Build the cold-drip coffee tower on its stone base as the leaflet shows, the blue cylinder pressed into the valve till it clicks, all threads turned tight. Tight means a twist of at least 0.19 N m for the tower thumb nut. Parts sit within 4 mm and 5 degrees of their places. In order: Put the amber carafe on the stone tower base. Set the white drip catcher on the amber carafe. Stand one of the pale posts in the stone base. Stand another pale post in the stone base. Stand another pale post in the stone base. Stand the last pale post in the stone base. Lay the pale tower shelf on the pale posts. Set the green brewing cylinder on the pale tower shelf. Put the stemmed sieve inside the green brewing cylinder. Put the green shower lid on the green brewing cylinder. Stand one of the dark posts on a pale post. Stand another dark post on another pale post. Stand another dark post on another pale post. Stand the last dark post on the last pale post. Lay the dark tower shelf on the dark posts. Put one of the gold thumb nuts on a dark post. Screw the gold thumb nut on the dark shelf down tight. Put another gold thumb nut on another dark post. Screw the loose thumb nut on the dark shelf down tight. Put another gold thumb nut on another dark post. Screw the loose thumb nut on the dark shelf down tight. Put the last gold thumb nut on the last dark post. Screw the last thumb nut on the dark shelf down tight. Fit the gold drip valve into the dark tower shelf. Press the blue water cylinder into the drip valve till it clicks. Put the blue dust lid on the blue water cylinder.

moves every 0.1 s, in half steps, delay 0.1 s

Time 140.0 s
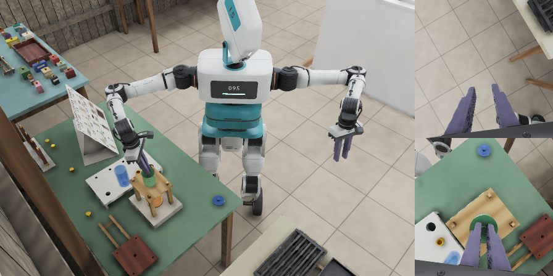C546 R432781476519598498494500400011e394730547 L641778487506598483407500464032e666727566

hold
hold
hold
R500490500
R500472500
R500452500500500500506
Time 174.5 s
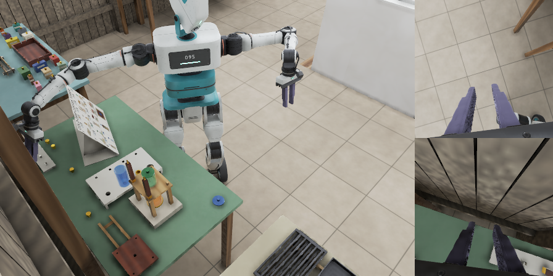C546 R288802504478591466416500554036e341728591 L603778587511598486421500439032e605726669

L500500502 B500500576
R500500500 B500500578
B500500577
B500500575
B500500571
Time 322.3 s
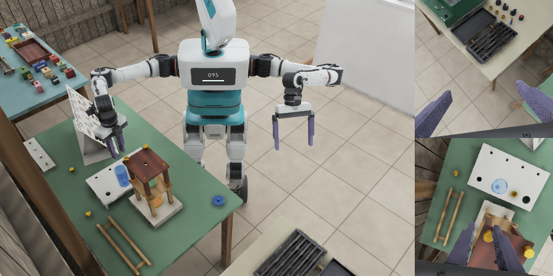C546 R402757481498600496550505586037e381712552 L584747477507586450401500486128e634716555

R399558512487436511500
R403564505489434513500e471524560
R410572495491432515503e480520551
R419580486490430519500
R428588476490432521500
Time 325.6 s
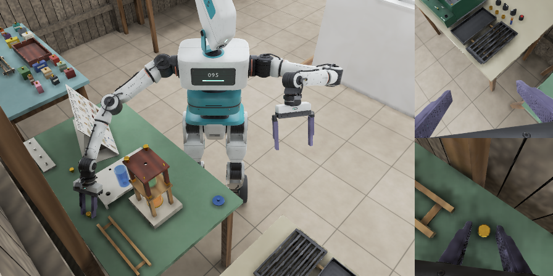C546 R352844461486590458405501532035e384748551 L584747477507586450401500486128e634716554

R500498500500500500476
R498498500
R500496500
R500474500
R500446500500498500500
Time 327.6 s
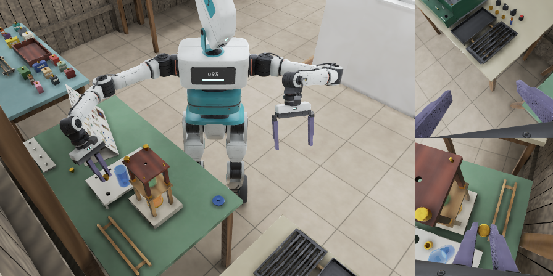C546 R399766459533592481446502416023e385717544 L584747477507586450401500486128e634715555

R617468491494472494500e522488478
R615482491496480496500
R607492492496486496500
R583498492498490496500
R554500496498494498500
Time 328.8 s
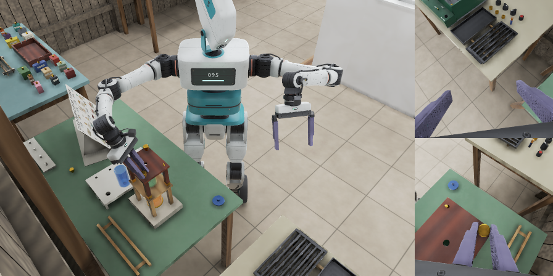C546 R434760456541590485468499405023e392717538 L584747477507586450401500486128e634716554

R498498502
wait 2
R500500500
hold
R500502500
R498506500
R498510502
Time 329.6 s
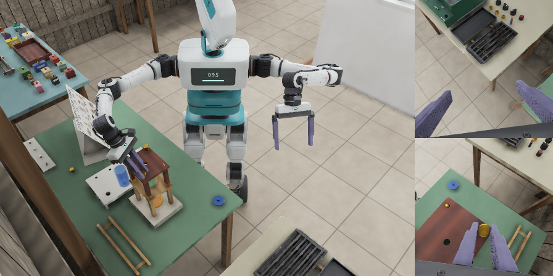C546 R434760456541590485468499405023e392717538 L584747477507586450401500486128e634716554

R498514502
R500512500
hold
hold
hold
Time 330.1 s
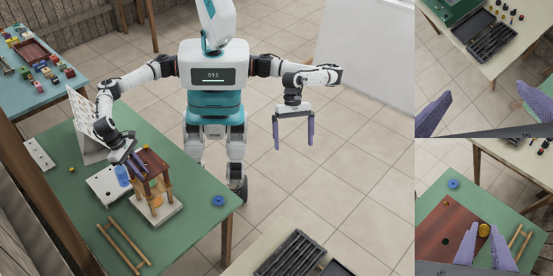C546 R433763456541590485468499405023e391718538 L584747477507586450401500486128e634716554

R500504500
R500506500
hold
R500502500500500500513
hold
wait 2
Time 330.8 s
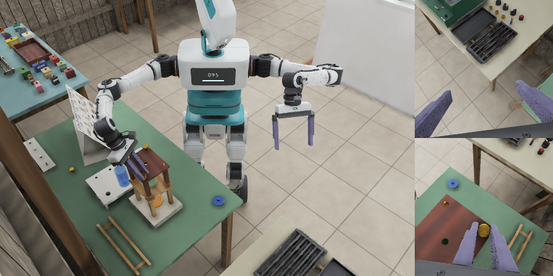C546 R433764456541590485468499405023e391718538 L584747477507586450401500486128e634716554

R500500500502500502500
R500500500505498512500
R498502500508498527500
R498502502515500541500e553460464
R498498502516500549500
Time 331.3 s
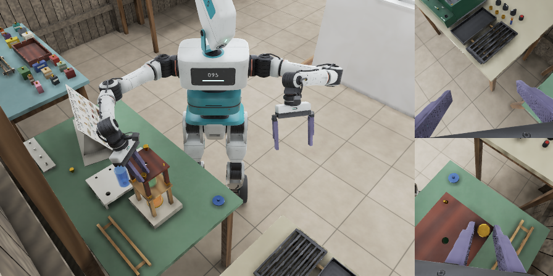C546 R433764456532594489469500405036e394716535 L584747477507586450401500486128e634716554

R498496500515500543500
R498498500510500531464
R496498502505500516500
hold
hold
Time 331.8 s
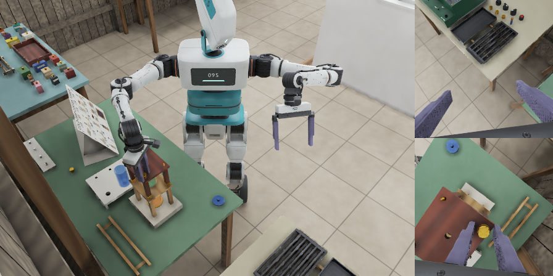C546 R433764456500600500468500405028e409709527 L584747477507586450401500486128e634716554

hold
R500506500
R500510500500508500500
R500510500500546500500
R500510498502586500500e502502500
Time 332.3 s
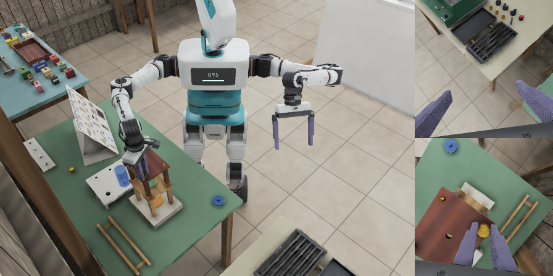C546 R433764457500600499462499408023e409709527 L584747477507586450401500486128e634716554

R500512498502606500500e502500500
R500512500500610500500e498496500
R500512500500610500500
R500512500502612498500
R500512500502612498500
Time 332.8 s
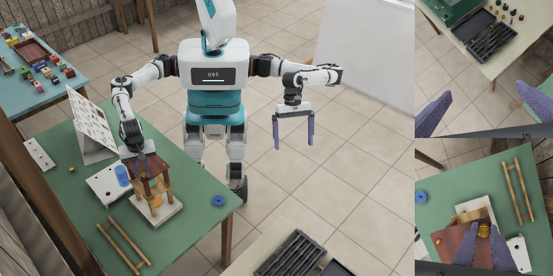C546 R433764456500600499402500481023e409708527 L584747477507586450401500486128e634716555

R500512500500610500500e498498500
R500512500500610500500e498494502
R500512500502610498500e500498500
R500512500502610498500
R500512500500610500500
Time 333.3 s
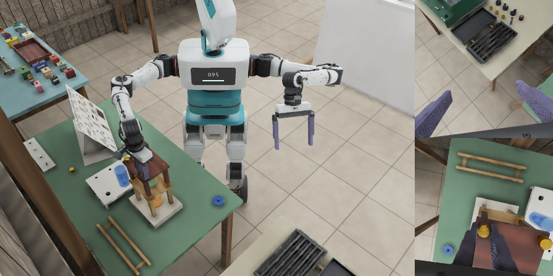C546 R433764456500600499434500575023e409707527 L584747477507586450401500486128e634716555

R500512500500610500500
R500512498502612498500e502500500
R500512498502612498500e502496502
R500512500500610500500e498496502
R500512500500610500500e496500502
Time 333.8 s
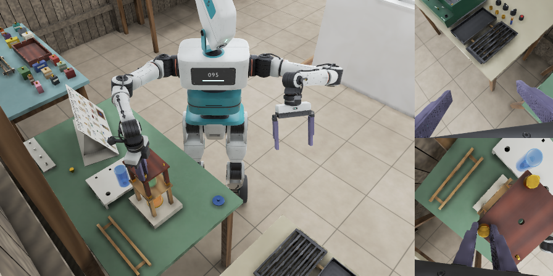C546 R433764456500600500531500595023e409706527 L584747477507586450401500486128e634716555

R500512500502602500510e500500502
R500512500502564500500
R500512500500524500500
hold
R500502500500492500500
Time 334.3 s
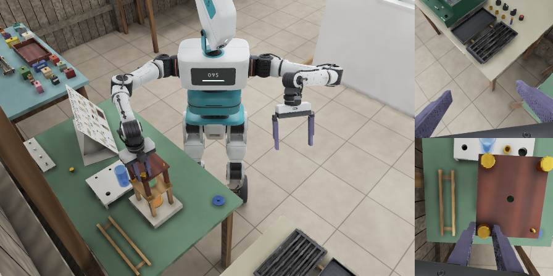C546 R433765456500600500579500561033e409705528 L584747477507586450401500486128e634716554

R502494500500454500500
R502490500500414498500
R500494500500394500500
R498498498500392500500e502500500
R500500500500392500500
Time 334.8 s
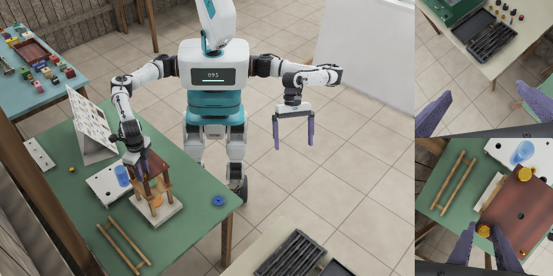C546 R433764456500600499526500597033e409706528 L584747477507586450401500486128e634716554

R502498500500390500500
R500500500500390500500
R500502500500392500500e500500500
R500502500500392500500
R500500500500392500500
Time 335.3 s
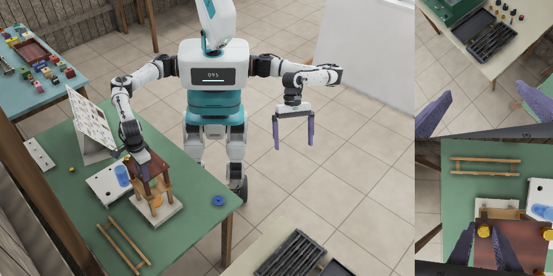C546 R433764456500600500431501572033e409707527 L584747477507586450401500486128e634716555

R500500500500390500500
R500500500500390500500e500500502
R500500500500392500500
R500500500500392500500
R500500500500392500500
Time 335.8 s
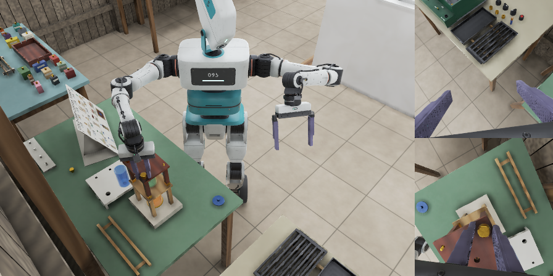C546 R433764456501600500403500478033e409708527 L584747477507586450401500486128e634716555

R500500500500390500500e500500502
R500500500498390500500
R500500500498392500500
R500500500500392500500
R500502500500392500500e502498498
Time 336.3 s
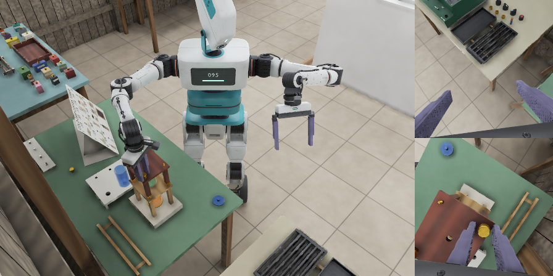C546 R433764456501600500479500402033e409710527 L584747477507586450401500486128e634716554

R500500500500390500500
R500498500498390500500
R500500500498392500500
R498502500500392500500e500496502
R500500500500392500500
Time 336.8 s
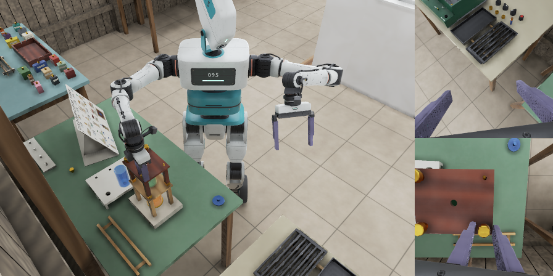C546 R433764457500600500566499425033e409710527 L584747477507586450401500486128e634716554

R500498498498390500500
R500500500500390500500
R498502500500400500467
R502500500500438500500
R500500500500478500500
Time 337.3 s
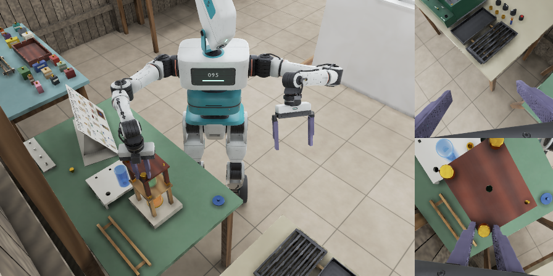C546 R433764456500600500599500512033e409711527 L584747477507586450401500486128e634716554

hold
hold
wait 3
R500506500
R500510500500508500500
R500510500500546500500e498496502
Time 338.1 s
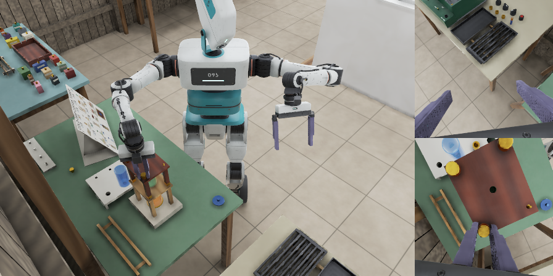C546 R433764456500600500599500515023e409711527 L584747477507586450401500486128e634716554

R500510500500586500500e498496500
R500510500500606500500e496500502
R500510500502610500500e500504500
R498510500502610500500e500500502
R500510500502610500500
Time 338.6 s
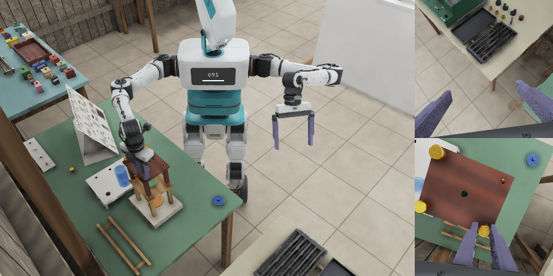C546 R433764456500600499570499429023e409710527 L584747477507586450401500486128e634716554

R500510500500610500500
R500510500500610500500
R498510500502610498500e500500500
R500510498502610498500e502496500
R500510500502612500500
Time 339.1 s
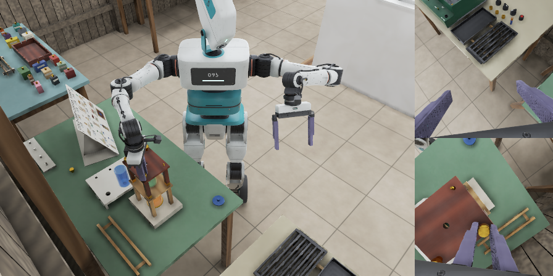C546 R433764456501600499485499401023e408709527 L584747477507586450401500486128e634716554

R500510500502612500500
R500510500502610500500
R500510500502610500500e502496500
R500510500502610498500
R500510500502610498500
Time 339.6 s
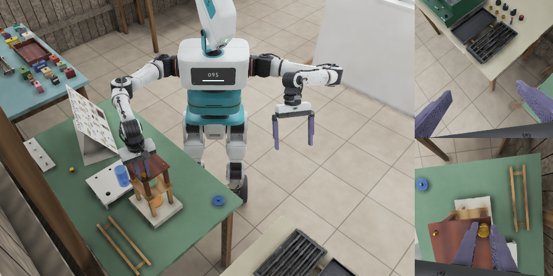C546 R433764456500600499407499462023e409708527 L584747477507586450401500486128e634716554

R500510500502610498500
R500510500502610498500e498498504
R500512500500612498500e496498502
R500512500500612500500e498500500
R500510500502610500500
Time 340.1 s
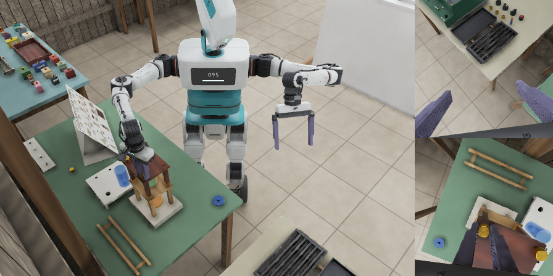C546 R433764456500600499420500561023e409708527 L584747477507586450401500486128e634716554

R500510500502610498500
R500512500500610498500e496498502
R500512500500610500500e498494502
R498512500500610500500e498498500
R498512498502610500500
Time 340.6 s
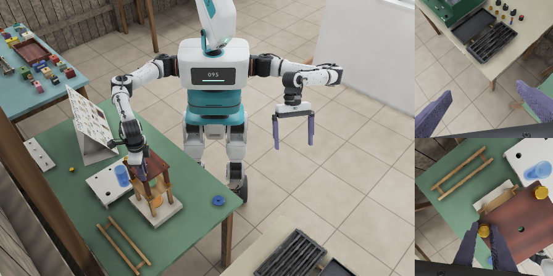C546 R433764457500600499511501599023e409706528 L584747477507586450401500486128e634716555

R498512500502612500500
R500512500500604500510
R500512500500564500500e498496502
R500512500502524500500
hold
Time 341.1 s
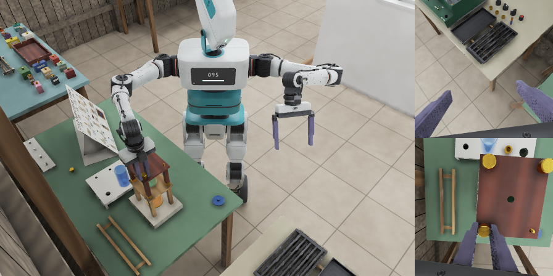C546 R433765456500600499579500562032e409706528 L584747477507586450401500486128e634716554

R500500500500492500500
R500492500498454500500
R500490500500416498500
R500494500500398500500
R500498500500394500500e500500500
